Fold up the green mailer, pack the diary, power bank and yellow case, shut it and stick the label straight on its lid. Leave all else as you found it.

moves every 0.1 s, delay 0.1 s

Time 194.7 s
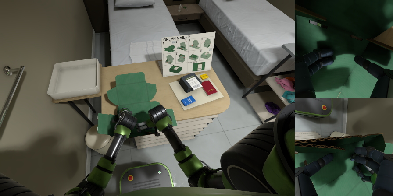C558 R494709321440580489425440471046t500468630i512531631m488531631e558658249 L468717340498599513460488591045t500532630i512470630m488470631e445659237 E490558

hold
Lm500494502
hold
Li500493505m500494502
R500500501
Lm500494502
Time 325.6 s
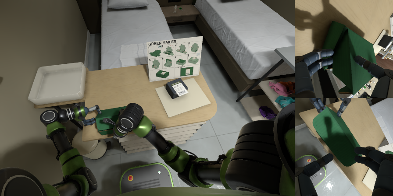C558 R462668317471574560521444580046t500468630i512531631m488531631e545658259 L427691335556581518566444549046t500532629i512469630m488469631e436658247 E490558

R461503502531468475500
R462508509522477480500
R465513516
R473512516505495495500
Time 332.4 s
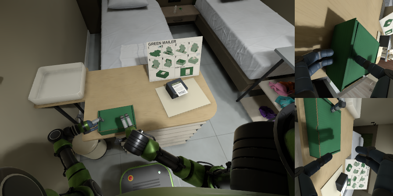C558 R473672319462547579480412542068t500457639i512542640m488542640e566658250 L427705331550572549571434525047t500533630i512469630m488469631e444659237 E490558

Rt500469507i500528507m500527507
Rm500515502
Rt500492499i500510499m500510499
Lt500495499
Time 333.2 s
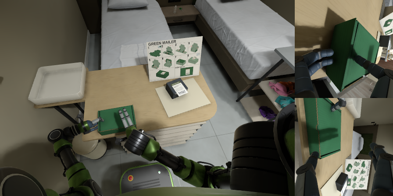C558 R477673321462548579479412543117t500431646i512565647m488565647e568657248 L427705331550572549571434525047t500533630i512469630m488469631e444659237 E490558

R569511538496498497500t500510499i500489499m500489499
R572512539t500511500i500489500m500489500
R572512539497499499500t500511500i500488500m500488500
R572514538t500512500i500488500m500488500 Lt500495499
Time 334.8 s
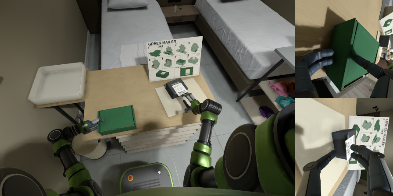C558 R567696371462542582483409539029t500476645i512522646m488522646e552659252 L427705331550572549571434525045t500531629i512469630m488469631e444659237 E490558

Rt500500501i500501500m500501500
hold
Rt500498501
hold
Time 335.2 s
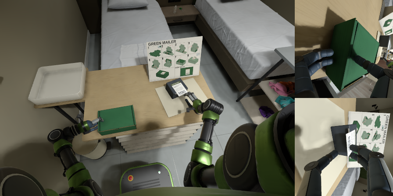C558 R568696372463542583483409539030t500476646i512523646m488523646e552659253 L427705331550572549571434525045t500532629i512469630m488469631e444659237 E490558

Lt500497499
hold
R499499499 Lt500497500
Lt500497500
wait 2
R495501511t500504500i500497501m500497501
R490501521t500504499i500498500m500498500
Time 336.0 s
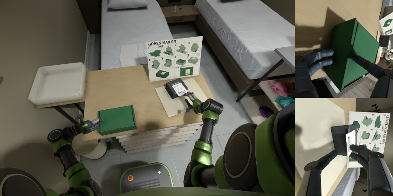C558 R568696372463542583483409539030t500476646i512523646m488523646e552659253 L427705331550572549571434525046t500532630i512469630m488469631e444659237 E490558

R488501525t500514495i500490497m500490497
R491500520t500503499i500497499m500497499
R495500511t500510497i500492498m500492498
Rt500495503i500503502m500503502
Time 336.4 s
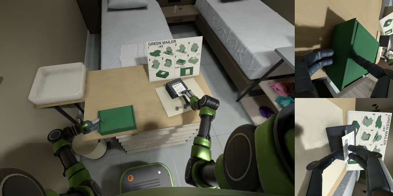C558 R565697379463542583483409539015t500485643i512517645m488517645e554659259 L427705331550572549571434525046t500532629i512469630m488469631e444659237 E490558

R499499500t500495502i500502501m500502501
Ri500504502 Lt500497500
Rm500502501
hold
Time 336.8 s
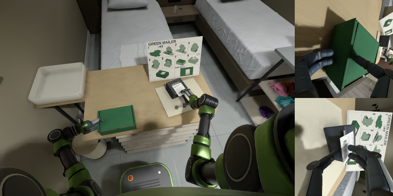C558 R564697380463542583483409539022t500480645i512519647m488519646e554659259 L427705331550572549571434525046t500532630i512469630m488469631e444659237 E490558

Rt500504500i500495500m500496500
Rm500495500
Rt500504500i500494500m500495500
Rt500504500i500494500m500495500
Rt500504500i500495500m500495500
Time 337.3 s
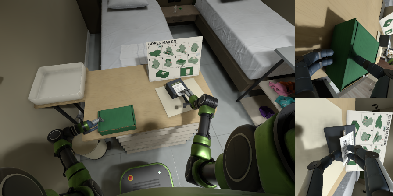C558 R564697380463542583483409539013t500484645i512514647m488515647e554659259 L427705331550572549571434525046t500532630i512469630m488469631e444659237 E490558

Rt500504500i500494500m500495500
Rt500504500i500494500m500495500 Lt500498499
Rt500504500i500494500m500495500
Rt500504500m500495500
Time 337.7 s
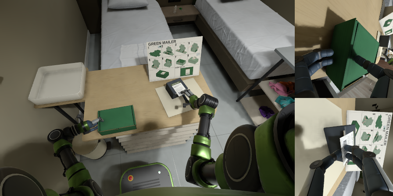C558 R564697380463542583483409539003t500489645i512508647m488509647e554659259 L427705331550572549571434525046t500532629i512469630m488469631e444659237 E490558

Rt500505500i500499499m500495500
Rt500502499i500496498m500498499
Rt500506497i500493497m500495497
Rt500509495i500490496m500492496 Lt500497500
Rt500510495i500490496m500492496
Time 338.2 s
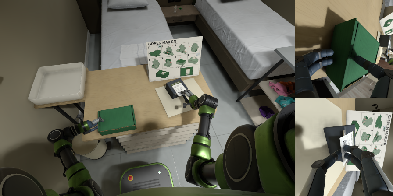C558 R564697380463542583483409539000t500491645i512507647m488507647e554659259 L427705331550572549571434525046t500532629i512469630m488469631e444659237 E490558

Ri500490496m500491496
hold
hold
R500493500 Lt500497500
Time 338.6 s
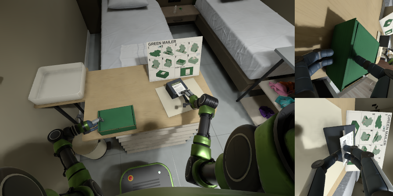C558 R564697380463542583483409538000t500492645i512506647m488507646e554659259 L427705331550572549571434525046t500532629i512469630m488469631e444659237 E490558

R500486500
R499478502
R498474503
R498470503
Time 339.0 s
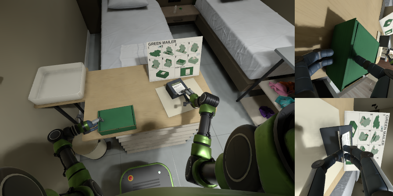C558 R564691381463542583483409539000t500492644i512505647m488506646e555659260 L427705331550572549571434525046t500532629i512469630m488469631e444659237 E490558

R499467503
R500462499
R502459495
R506458485
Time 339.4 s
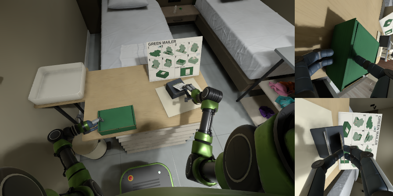C558 R564681381463542583483409539000t500493644i512505647m488506646e555659261 L427705331550572549571434525046t500532629i512469630m488469631e444659237 E490558

R509461479
R508472482
hold
hold
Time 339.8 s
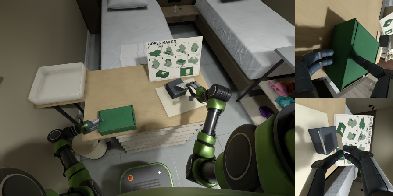C558 R567669376463542583483409539000t500493644i512505647m488506646e555659260 L427705331550572549571434525046t500532630i512469630m488469631e444659237 E490558

hold
hold
hold
R475497491497501500500 L494494498t500506511i500491510m500492510
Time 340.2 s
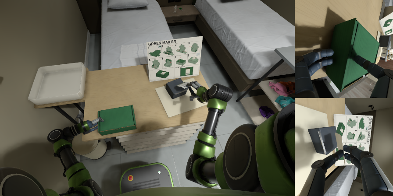C558 R567669376463542583483409539000t500493644i512505647m488506646e555659260 L427705331550572549571434525046t500532629i512469630m488469631e444659237 E490558

R450496484495503500500 L488485497t500512519i500491515m500491515
R430495477493504500500 L483477498499500500500t500513518m500493513
R425495475493504499500 L482474499497499498500t500508508i500497507m500496507
R424496474494504499500 L485473504493496494500t500502500i500497503m500497503
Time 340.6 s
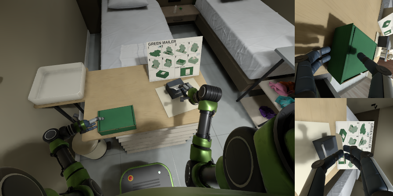C558 R548668370467548581485412546000t500493644i512505647m488506646e553659253 L423699330550572548570434526069t500545648i512459645m488459645e443659238 E490558

R425498475495504498500 L489473509489493491500i500497502
R425500475496504498500 L493474514487491488500t500500498
R425501476497504498500 L496476516486491487500
R425502475499504498500 L499478517485490486500
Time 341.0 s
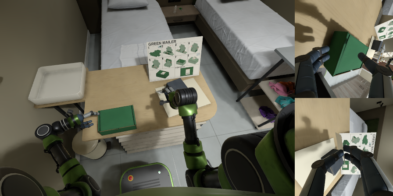C558 R523668362473553580485415551000t500493644i512505647m488506646e555659250 L420690334555572542559431542071t500545646i512456647m488456647e439658242 E490558

R424503475500504498500 L501481517485490485500
R424504475501504498500 L504484518485490485500
R424505475502504499500 L507486518486490484500
R425506475503504500500 L510489519486490484500
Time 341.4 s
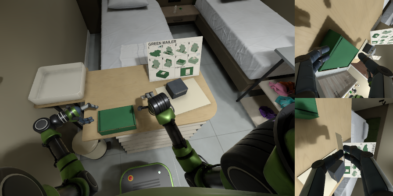C558 R497669354479553582485415551000t500493644i512505647m488506646e554659254 L421685340563569536541431560071t500545645i512456647m488456647e437658245 E490558

R425508475504503501500 L513491519487491484500
R425509475505503501500 L516494519487491483500
R425510475506503502500 L519497520487491483500
R425511475507502503500 L520499520487491482500
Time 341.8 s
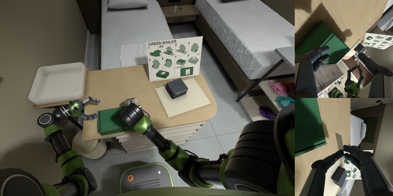C558 R472672346483548586488413547000t500493644i512505647m488506646e546658260 L426682347572561533521436574071t500545645i512456647m488456647e436658248 E490558

R430511476507502504500 L520500520489492483500
R451507482505501504500 L515500513492494488500
R474503490 L509500507
R493501496
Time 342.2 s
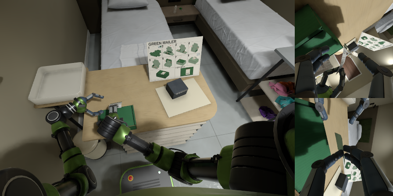C558 R453675340484542589492409541000t500493644i512505647m488506646e537657263 L431683352578553532506443582071t500545645i512456647m488456647e436657249 E490558

hold
hold
hold
Rt500507497m500492496
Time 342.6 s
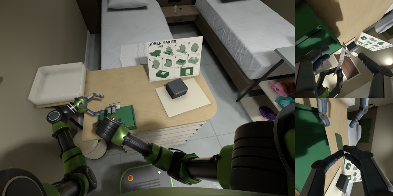C558 R453675340483542589492409541000t500493644i512505647m488506646e537657263 L431683352578553532506443582071t500545645i512456647m488456647e436657249 E490558

hold
R502499499 L501499498
hold
hold
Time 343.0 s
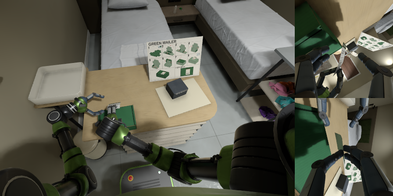C558 R453675340483542589492409541000t500493644i512505647m488506646e537657262 L432683352578553532506443582071t500545645i512456647m488456647e436657249 E490558

hold
hold
R503507492
R504514485
R505519481498500499500
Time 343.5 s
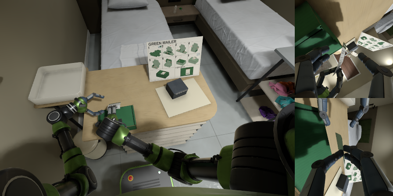C558 R454677338483542589492409541000t500493644i512505647m488506646e539657261 L432683352578553532506443582071t500545645i512456647m488456647e436657249 E490558

R505518482496500499500
R504518484493500499500
R503518486490499498500 L501499500
R503517488487500498500 L504500500
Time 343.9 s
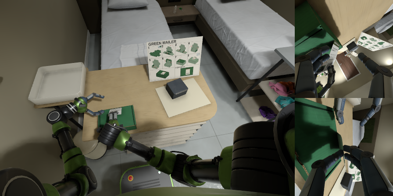C558 R455683333484548586491412547000t500493644i512505647m488506646e540658261 L431683352578553532506443582071t500545645i512456647m488456647e436657249 E490558

R503516490484500497500 L509501501
R502514491482500497500 L519503503
R502513493481500497500 L526505505
R502508496486500497500 L523505504
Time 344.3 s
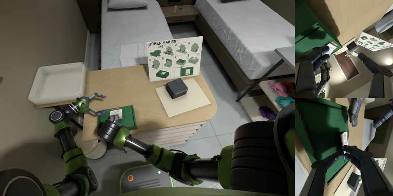C558 R455689329485564575488423563000t500493644i512505647m488506646e538657262 L436684353578553532506443582071t500545645i512456647m488456647e438658248 E490558

L514503502
hold
L502499499
hold
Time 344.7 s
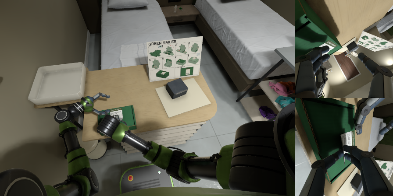C558 R455690329487570571487428568000t500493644i512505647m488506646e536657264 L439685354578553532506443582071t500545645i512456647m488456647e439658247 E490558

hold
hold
hold
L502499500
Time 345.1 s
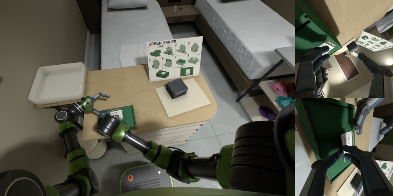C558 R455690329487570571487428568000t500493644i512505647m488506646e536657264 L439684354578553532506443582071t500545645i512456647m488456647e439658247 E490558

hold
hold
L501499499
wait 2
L509502502
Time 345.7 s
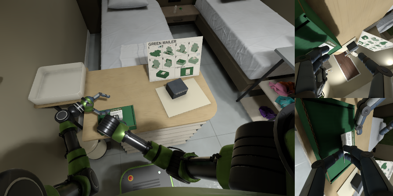C558 R455690329487570571487428568000t500493644i512505647m488506646e536657264 L440684354578553532506443582071t500545645i512456647m488456647e439658247 E490558

L517505505
L521508506
L518510505
L511510502
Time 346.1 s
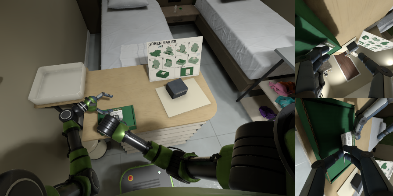C558 R455690329487570571487428568000t500493644i512505647m488506646e536657264 L445687356578553532506443582071t500545645i512456647m488456647e439658247 E490558

L505510501
hold
Li500498500
Li500496500
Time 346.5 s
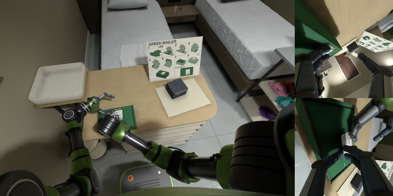C558 R455690329487569571487428568000t500492644i512505647m488506646e536657264 L446689356578553532505443582070t500545645i512460646m488456647e439658248 E490558

Li500495500
Li500494500
Rt500506498i500491496m500491496 Li500493501
Rt500503499i500495498m500495498
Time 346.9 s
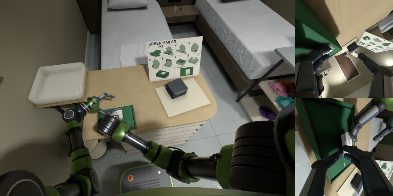C558 R455690329487570571487428568000t500492644i512505647m488506646e536657264 L446689356578553532505443582070t500545645i512459646m488456647e439658248 E490558

Rt500501500i500500501m500500501 Li500492501
Rt500499500i500502500m500502500 Li500492501
Rt500497500i500503500m500503500 Li500491501
Rt500496499i500504499m500504499
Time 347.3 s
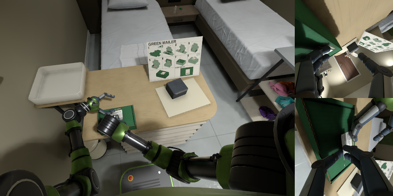C558 R455690329487570571487428568000t500491645i512507647m488507646e536657264 L446689356578553532505443582070t500545645i512459646m488456647e439658248 E490558

Rt500491500i500510500m500509500 Li500490501
Rt500480500i500518500m500517500
Rt500469500i500524500m500524501 Li500489501
Rt500469499 L502504499
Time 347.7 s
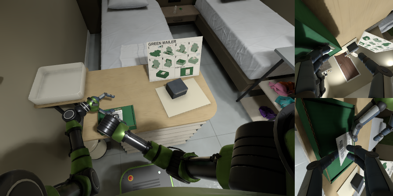C558 R455690330487569571487428568031t500474645i512522647m488521647e536657264 L446688356578553532505443582070t500545645i512458647m488456647e439658248 E490558

Rt500475498 L502504499i500489500
Rt500483498 Li500489500
Ri500502500 Li500488500
hold
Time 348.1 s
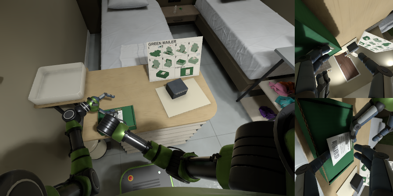C558 R455690330486569571487427568057t500459644i512533647m488533647e536657264 L446688356579553531505444582071t500545645i512457647m488456647e439658247 E490558

R502502496t500489500 Li500488500
R502502496t500491501
R502502495t500493501
R502501492t500494502 Li500487500
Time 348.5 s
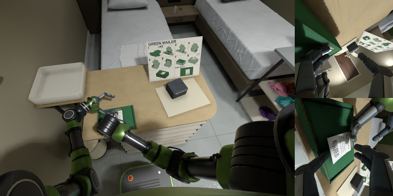C558 R455690329486569571487428568058t500458644i512533647m488534647e536657264 L446688357578553532505443582071t500545645i512457647m488456647e439658248 E490558

R503500487t500495502
R504498482
R506496477t500496501 Li500486500
R506495479t500499501
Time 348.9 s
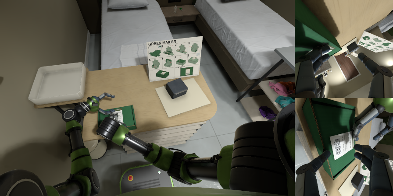C558 R456689324487570571487428568062t500455646i512533647m488534647e538657262 L446688357578553532505443582071t500545645i512457647m488456647e439658248 E490558

R504495486t500508500
Rt500510500 Li500486499
Li500485499
hold
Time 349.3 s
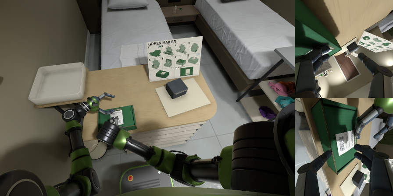C558 R457688320487569571487428568054t500463646i512533647m488534647e539658261 L446688357578553532505443582071t500545645i512457646m488456647e439658248 E490558

hold
R504497516494494506500
R507494533489487512500
R509491547486483516500
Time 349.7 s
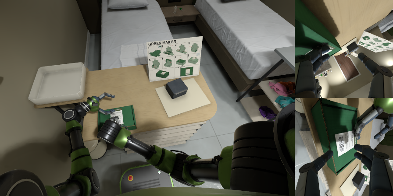C558 R458687325479572566486431571052t500464646i512533647m488534647e541658262 L446688357579553532505443582071t500545645i512457646m488456647e439658248 E490558

R508491552487484517500 Li500485500
R502493555491489512500
R496498556 Li500485500
R492505553
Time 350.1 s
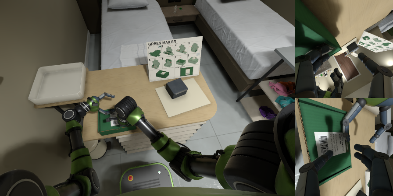C558 R458685342459575552485438577052t500464646i512533647m488534647e538656270 L446688357578553532505443582071t500545645i512457646m488456647e439658248 E490558

R492512545 Li500484500
R494516531500500500500
R497516517
R501511498
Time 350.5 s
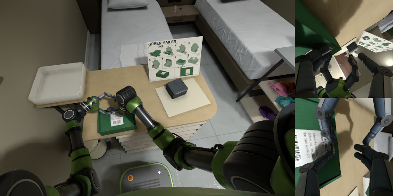C558 R456690354459575551485439578052t500464646i512533647m488534647e534654277 L446688356579553532505443582071t500545645i512456647m488456647e439658247 E490558

R505506482
R507505471t500498500
R508504466 Li500484499
R507503465t500494500
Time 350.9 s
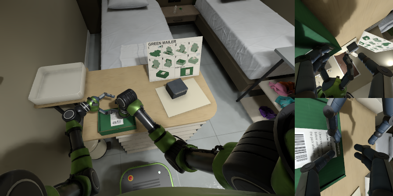C558 R457691348458575552485438577047t500470645i512533647m488534647e537656272 L446688357578553532505443582071t500545645i512457647m488456647e439658248 E490558

R507503465t500493501
R507503464t500491501
R507503466t500490501
R506503475t500490501
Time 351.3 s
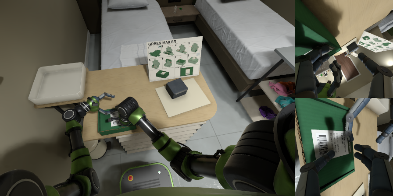C558 R459691337458575552486438577048t500468645i512533647m488534647e542658265 L446688357578553532505443582071t500545645i512457647m488456647e439658248 E490558

Rt500490501 Li500483499
hold
Rt500489501
hold
Rt500488501
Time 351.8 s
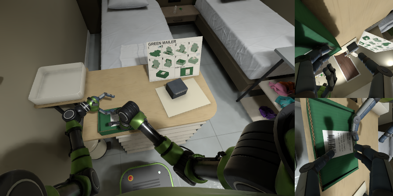C558 R460691334458575552486438577049t500468645i512533647m488534647e544658263 L446688357578553532505443582071t500545645i512456646m488456647e439658248 E490558

R502497497 L500499499
R503487496t500487501 L498489498
R513480499t500488501 L490482494
R531477503 L478479488
R548478507t500505500 L467479483i500504500
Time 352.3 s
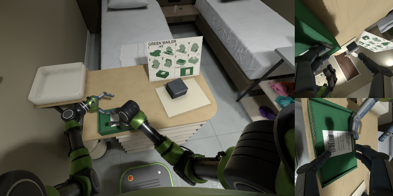C558 R461688333459575551485439578060t500457646i512533647m488534647e544658263 L445686356578554532506443582078t500545645i512444646m488456647e439658247 E490558

R558480510t500509500 L461481480i500513501
R560482511503501502500 L459482479i500514501
R561483511508502506500 L459483480500500500500i500510500
R561483510512504508500t500502500 L459484480i500505500
